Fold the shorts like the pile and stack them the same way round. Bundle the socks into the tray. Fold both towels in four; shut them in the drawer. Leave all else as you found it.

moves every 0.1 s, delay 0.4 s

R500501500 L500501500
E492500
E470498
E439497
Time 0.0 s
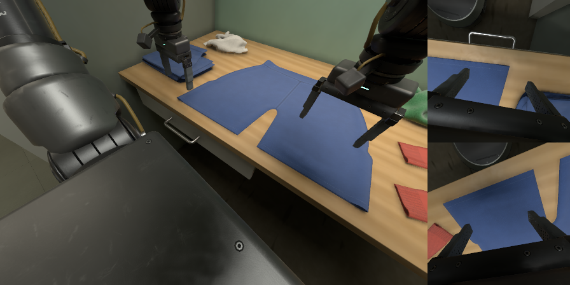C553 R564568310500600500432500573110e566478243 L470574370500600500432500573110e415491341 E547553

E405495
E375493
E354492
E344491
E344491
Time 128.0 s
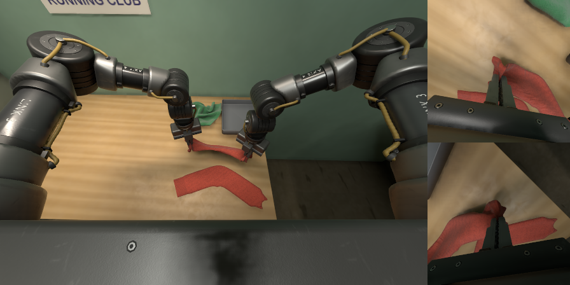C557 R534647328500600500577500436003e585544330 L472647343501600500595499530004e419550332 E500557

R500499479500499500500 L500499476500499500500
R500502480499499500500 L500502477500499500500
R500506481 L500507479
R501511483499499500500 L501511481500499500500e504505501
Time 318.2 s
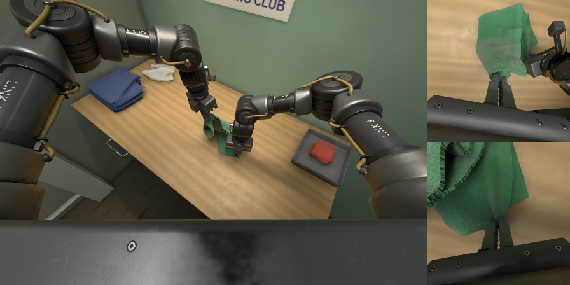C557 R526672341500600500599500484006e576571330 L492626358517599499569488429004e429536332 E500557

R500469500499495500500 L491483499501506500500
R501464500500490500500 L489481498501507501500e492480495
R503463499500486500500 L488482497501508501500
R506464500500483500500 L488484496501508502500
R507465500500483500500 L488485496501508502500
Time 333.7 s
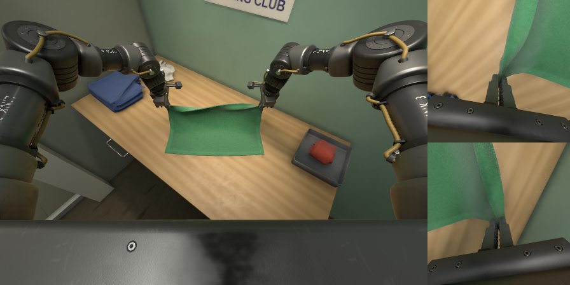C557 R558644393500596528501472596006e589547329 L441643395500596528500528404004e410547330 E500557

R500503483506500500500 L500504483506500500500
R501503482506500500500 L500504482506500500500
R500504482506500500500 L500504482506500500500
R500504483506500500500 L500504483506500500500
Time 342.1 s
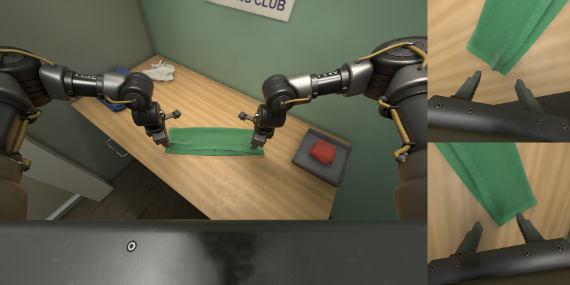C557 R542647346504598521538479590072e593552328 L446646349496597522536522409072e395554325 E500557

R480509505495516503500 L506509505494484497500e509509503
R481508505495516503505 L506509504494484497504e507510502
R481510504494516503500 L505511503494483497500e507511502
R482510504494516503504 L505510503495483497505
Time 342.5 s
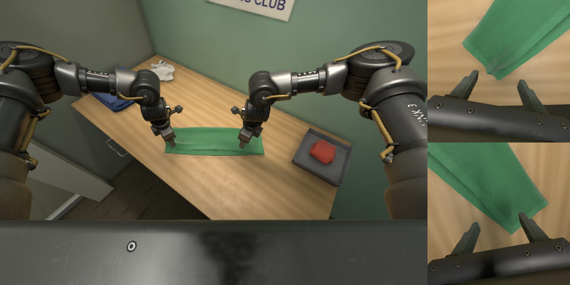C557 R533649349503599512558488581082e585555330 L449649351496599513557513419082e400553327 E500557

R481510503495517502500 L505510503496483497500
R482510502496517502505 L504510502496483498504
R483509502498517501500 L504511501497483499500
R484510502499517501504 L504511501499483499504
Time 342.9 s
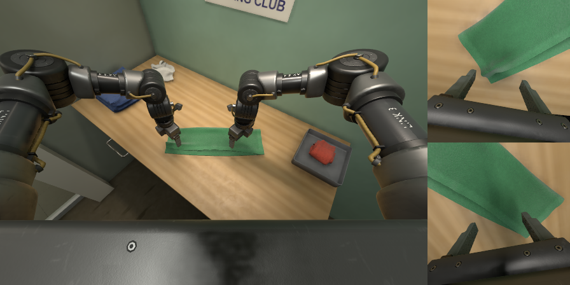C557 R526653351501600503575497566091e577560331 L451653353498600504575504434091e403558328 E500557

R484511501500517500500 L505511500501483499500
R484512501501517500504 L505512500501483500504
R484512500501517500500 L504512500500483500500
R485512500500518500504 L504513499500482500505
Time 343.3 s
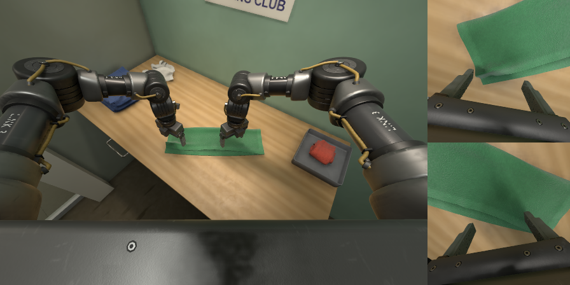C557 R519657352500600499589501546100e570565332 L453657353500600500588500453099e405562328 E500557

R486513499500518500500 L504512499500482500500
R486513499500517500500 L504513499500483500500
R488511498500515500500 L503511499500486500500
R491508499500511500500 L503508499500489500500
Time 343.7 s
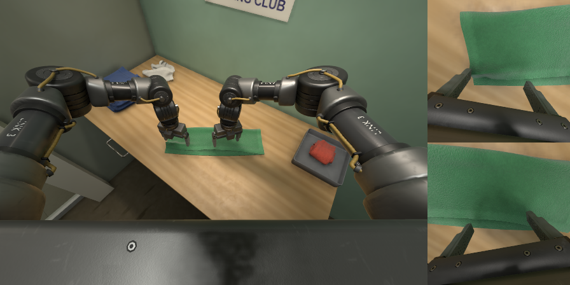C557 R512662352500600500597500522108e564570331 L455662353500600500597500477108e406567328 E500557

R496505499501506500500 L502505499500493500500
hold
L500501500
R500501500500500500500
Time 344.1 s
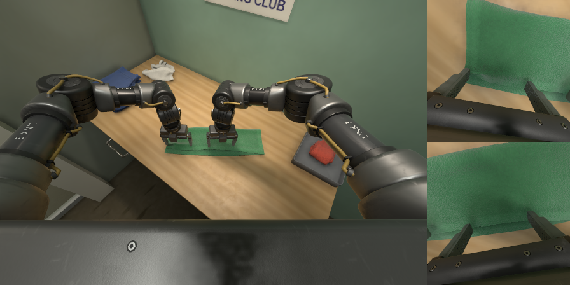C557 R507666351500600499600500501108e559574330 L456666353500600500600500497108e408571327 E500557

hold
hold
R500502500 L500502500
R500505500 L500506500
R500509500 L500509500
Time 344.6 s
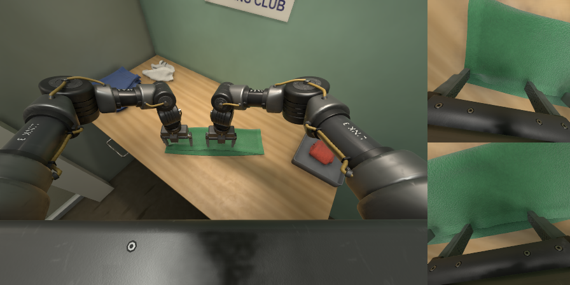C557 R507666351500600500600500499108e558574330 L456666353500600500600500500108e408572327 E500557

R500511500 L500511499
R500510500 L500510499
R500506500 L500505499
L500500500
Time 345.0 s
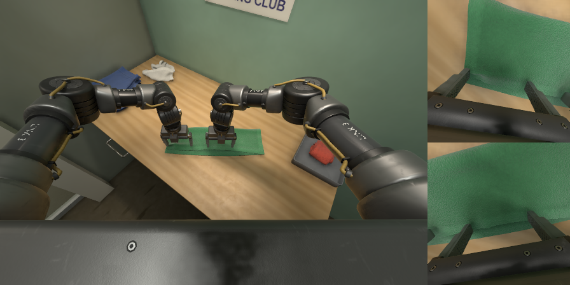C557 R507667351500600500600500499108e558575330 L456668353500600500600500500108e408573327 E500557

R500502500
L500501500
R500501500 L500502500
hold
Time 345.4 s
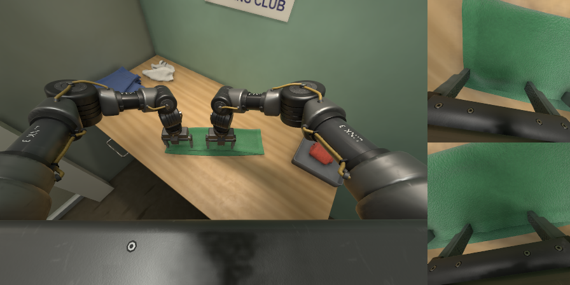C557 R507670351500600500600500499108e557577329 L456670353500600500600500500108e409574327 E500557

hold
R500502499 L500501499
R500502496 L500502497
R500501494 L500502495
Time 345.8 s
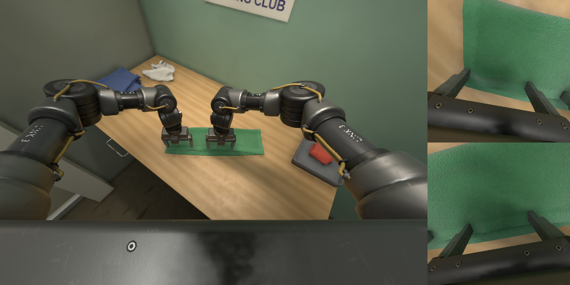C557 R507670351500600500600500499108e557577329 L456670353500600500600500500108e409574327 E500557

R500501494 L500501494
R500501494 L500501494
R500501493 L500502494
R500501493 L500502494
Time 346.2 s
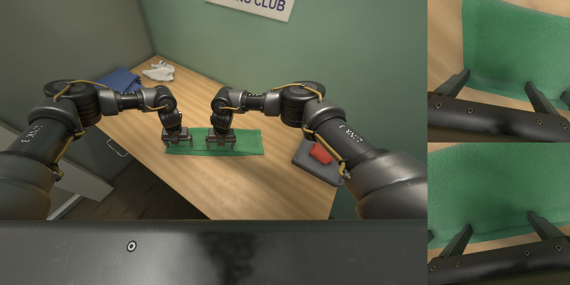C557 R507670350500600500600500499108e558577329 L456670352500600500600500500108e408574327 E500557

R500502493 L500501494
R500502494 L500501494
R500501494 L500502494
R500501493 L500502494
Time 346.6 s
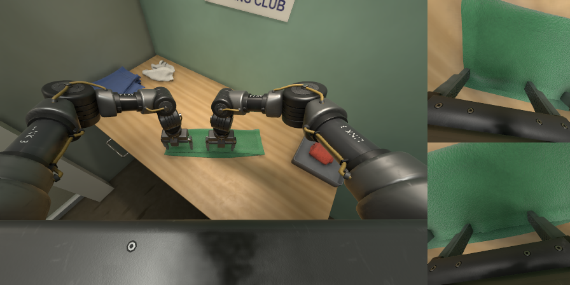C557 R507670348500600500600500499108e559578329 L456670350500600500600500500108e407574326 E500557

R500501493 L500501494
R500502494 L500501495
hold
R500501499 L500502498
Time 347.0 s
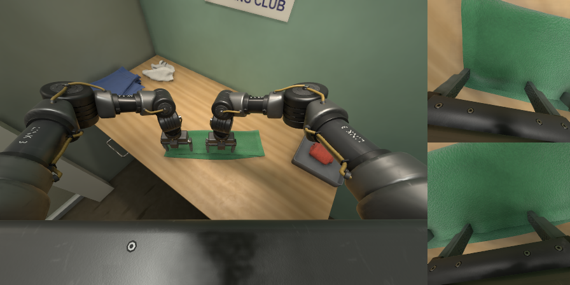C557 R507671345500600500600500499108e560578329 L456670347500600500600500500108e406575326 E500557

hold
hold
hold
R499495500e500491502 L500494500
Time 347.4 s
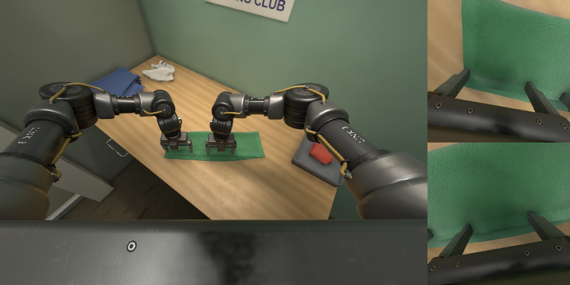C557 R507671344500600500600500499108e560578329 L456670346500600500600500500108e406575326 E500557

R499488499500500500497e498482505 L500487501500500500497
R499482500e501479505 L499481501
R501481500500500500489e503480505 L499481500500500500489e497484502
R505482502e506483504 L498482501e496482502
R510484503499500500492e510485503 L498485503500500500492e497485502
R516487504e513484503 L496487504e496487501
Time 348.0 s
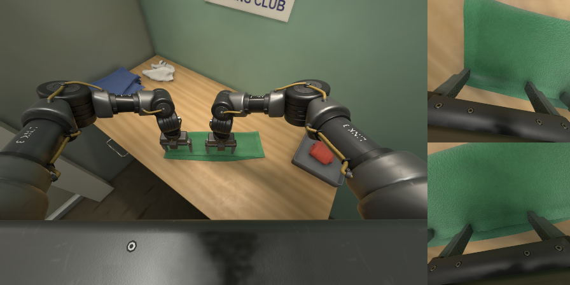C557 R507667344500600500600500499106e560573330 L456667346500600500600500500108e405572326 E500557

R519488506500500500492e516480503 L494488505500500500491e497486501
R524490508e520482502 L492490506e495487500
R528491509500500500491 L491491508500500500492
R534493510 L490493509
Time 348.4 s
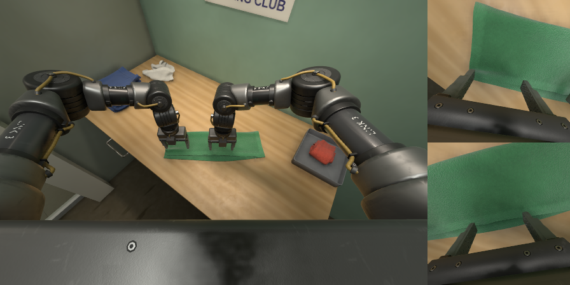C557 R509660345500600500600500499089e564566332 L455659347500600500600500500089e403566327 E500557

R538493512500500500492 L488493511500500500492
R543495513 L487495511
R544497514500500500496 L486497511500500500496
R538499512 L488499510
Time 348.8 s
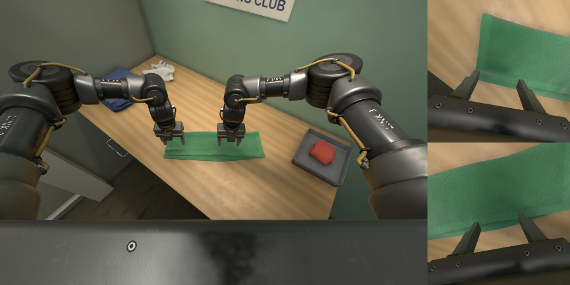C557 R519655348500600500600500499072e574560332 L452655350500600500600500500072e401561327 E500557

R529500509 L490500508
R516501505
L498501501
hold
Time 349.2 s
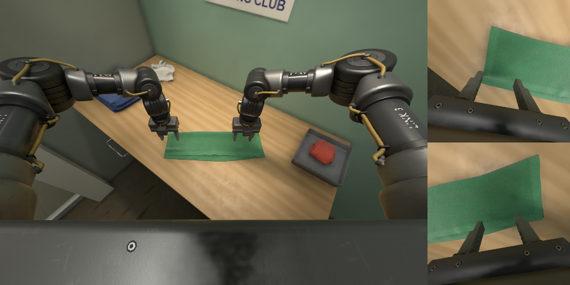C557 R536653353499600500600501499060e587558330 L446653354500600500600500500060e398560326 E500557

hold
hold
B500500499
B500500491
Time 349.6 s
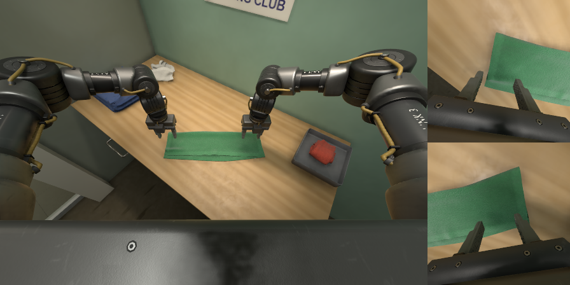C557 R542653355499600500600501499060e590558329 L445653356500600500600500500060e398559326 E500557

B500500477
L501500500 B500500459
R503501499 L503500501 B500500445
B500500433
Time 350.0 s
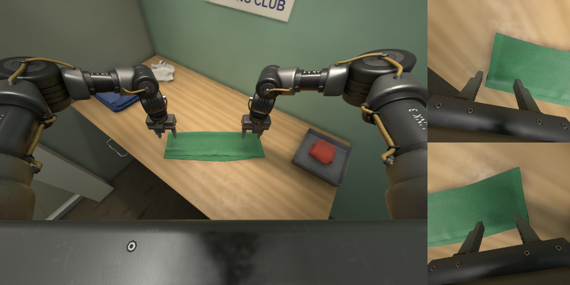C557 R542653355500600500600500499060e590558329 L445653356500600500600500500060e398559326 E500557

R503501500 B500500429
R501501500 B500500427
B500500431
B500500438
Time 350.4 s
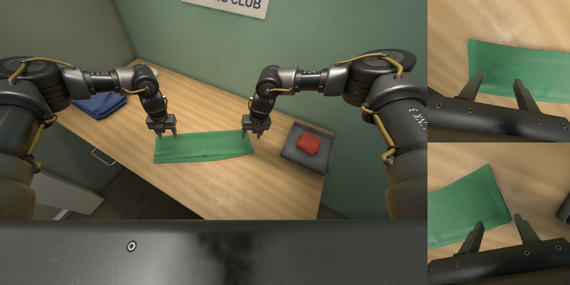C557 R542653355500600500600500499060e591558329 L445653356500600500600500500060e398559326 E500557

B500500450
B500500466
R498500500 B500500484
L497501499
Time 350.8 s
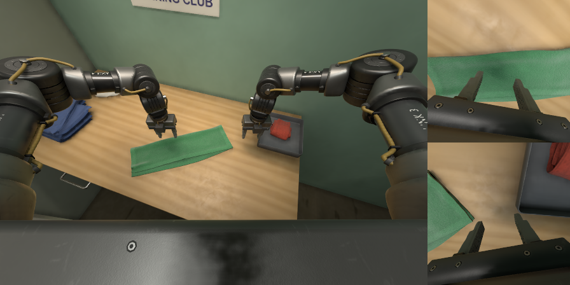C557 R542653355499600500600501499060e591558329 L445653356500600500600500500060e398559326 E500557

R496500500
hold
hold
hold
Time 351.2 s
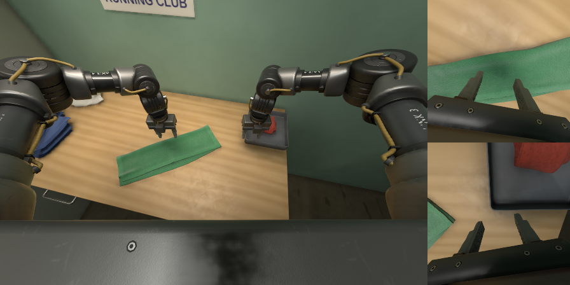C557 R542653355499600500600501499060e590558329 L445652356500600500600500500060e398559326 E500557

hold
hold
hold
R506497497500501500500 L507501501500498500497
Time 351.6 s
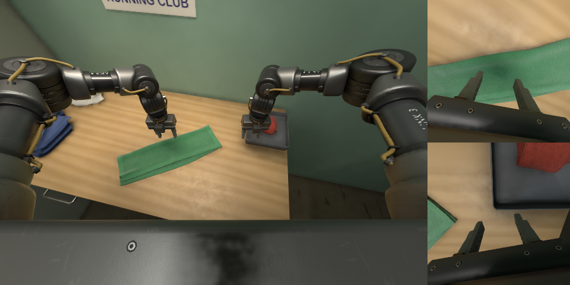C557 R542653355499600500600501499060e590558329 L445653356500600500600500500060e398559326 E500557

R514493494500502500500 L517501502500496500494
R524489489500504500500 L529502503500494500500
R529487486500505500500 L536502503500492500497
R531485484500506500500 L539503504500491500500e535501510
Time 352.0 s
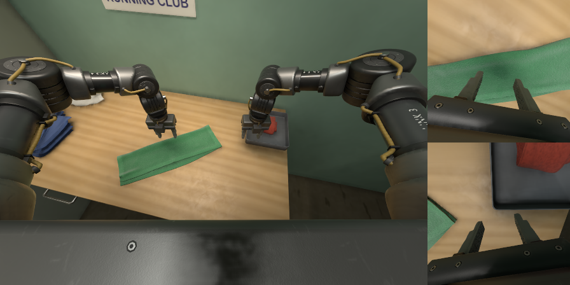C557 R543653354500600500600500499060e591557329 L446653356500600500600500501060e399559326 E500557

R528485484500505500500 L538504505500491500497e537497509
R527486483500505500500e528486487 L536506507500491500500e538500508
R526487484499505499500e522479487 L535507507500491500497e537503505
R525488483499506499500e521482487 L534508507500491500500
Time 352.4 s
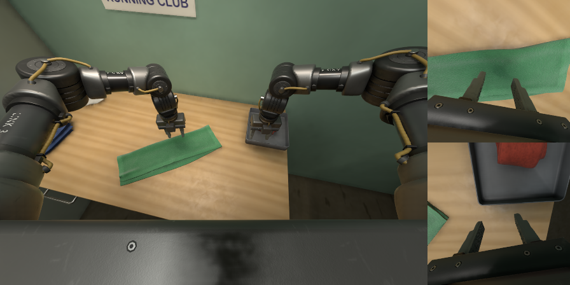C557 R553647349499600501600501492060e602554324 L458653357500600500599500511051e410561330 E500557

R523489483500506500500e522489485 L533508507500492500500
R522490482500505500500e523493484 L533511508500492500500
R521490482500505500500 L532514508501492500500
R519491482499505500500 L531519509501492500500
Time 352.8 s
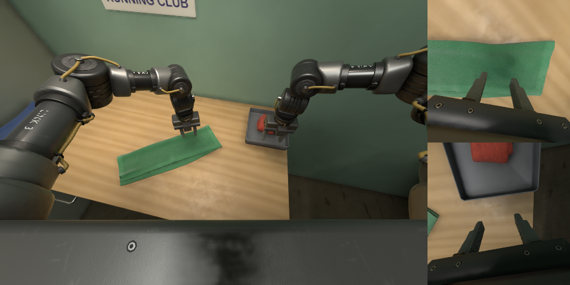C557 R564641343500600500599500485060e613547319 L473656360500600500597500523045e425562332 E500557

R518492482499504500500 L529522509500493500500
R513494485500503500500 L523519508500495500500
R509496488500503500500 L516515506501496500500
R504499493 L508509504
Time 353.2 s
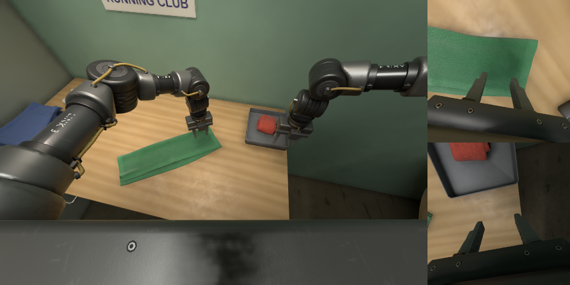C557 R572637335500600501597500477060e622545312 L486661363500600500594500534045e441567331 E500557

R501500498
hold
hold
hold
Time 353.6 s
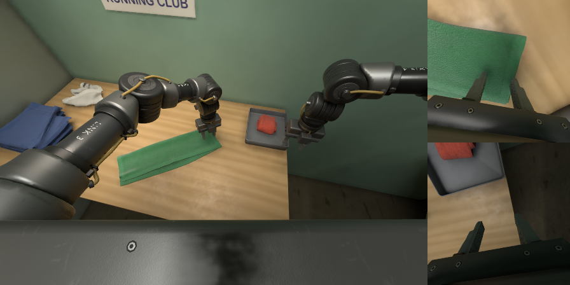C557 R576635331500600500596500474060e627544308 L493667366500600500592500540045e453572329 E500557

L500502500
L500506500
L500510500
L500511500
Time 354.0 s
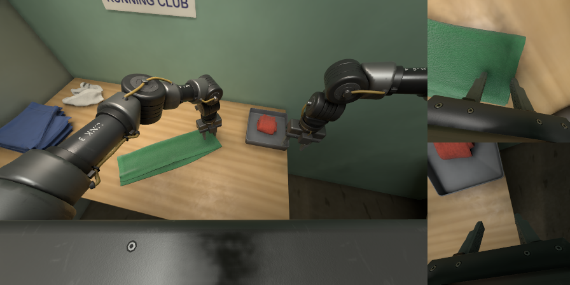C557 R576635331500600500596500474060e627544308 L493667366500600500592500540045e453572328 E500557

L500510500
L501507499
L500505499
L500504500
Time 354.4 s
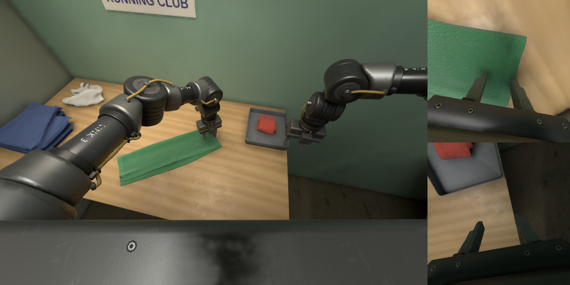C557 R576635331500600500596500474060e627544308 L493670366500600500592500540045e454574328 E500557

hold
hold
R500501500
hold
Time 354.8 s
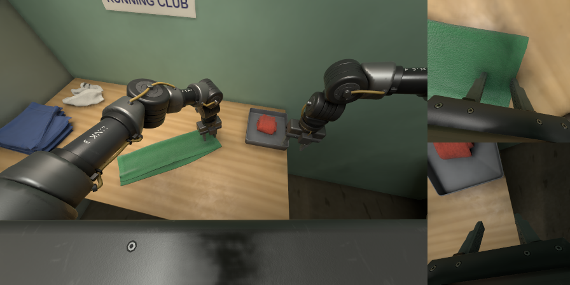C557 R576635331500600500596500474060e627544308 L493671366500600500592500540045e455575328 E500557

L500503499500500500494
L499503499
L498504499500500499490
L498504499499500499496
L498503499499500500497
L497503498
L497504498500500500490
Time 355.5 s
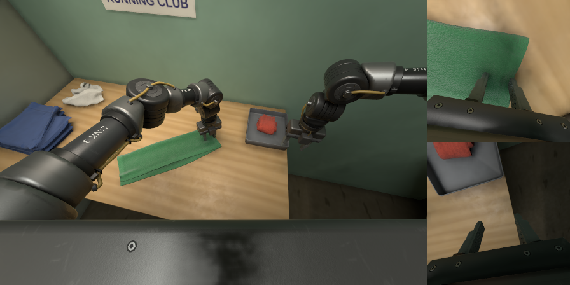C557 R576635331500600500596500474060e627544308 L493671366500600500592500540034e454575328 E500557

L497504498
L497504499500500500497
L496504499
L497503499500500500495
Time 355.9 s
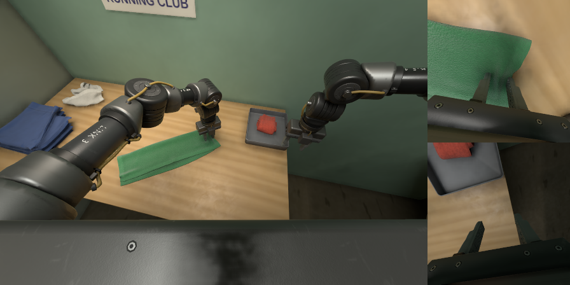C557 R576635331500600500596500474060e627544308 L492671366500600500592500540025e453575328 E500557

L496504498
L497504499500500500494
L496504498
L497504498500500500496
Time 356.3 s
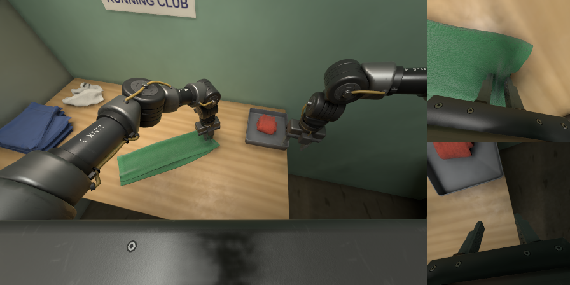C557 R576635331500600500596500474060e627544308 L491671366500600500592500540018e451575329 E500557

L497504499
L496504499499500500496
L496504498
L496504498
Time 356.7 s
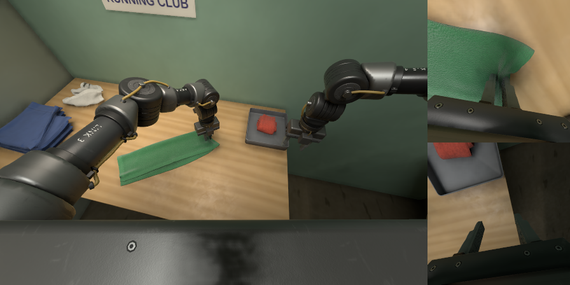C557 R576635331500600500596500474060e627544308 L491671365500600500592499540011e450575329 E500557

L496504498
hold
hold
hold
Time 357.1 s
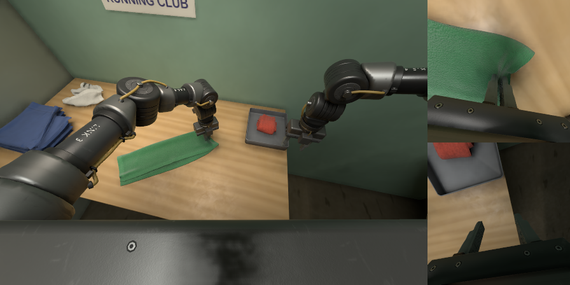C557 R576635331500600500596500474060e627544308 L490671365501600500592499540006e449575329 E500557

L498504499500499501500
hold
hold
hold
hold
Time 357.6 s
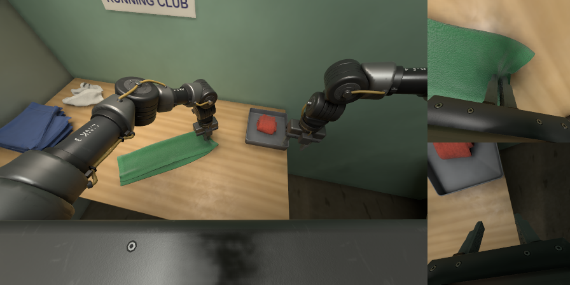C557 R576635331500600500596500474060e627544308 L489671365501600500592500540006e448574329 E500557

L496499498
L494494498
L491487497500500500490
L489482496
L487479495
L488479494499501500500
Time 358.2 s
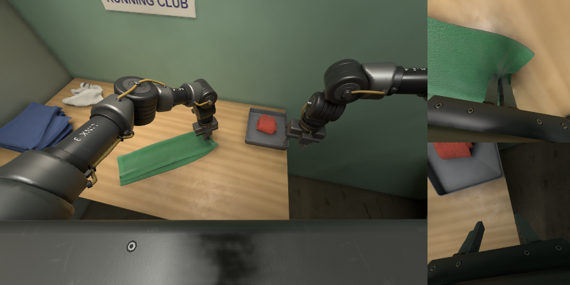C557 R576635331500600500596500474060e627544308 L488670364500600500591500540006e446574329 E500557

L487480494
L487482494
L488486495
L490489496e488488502
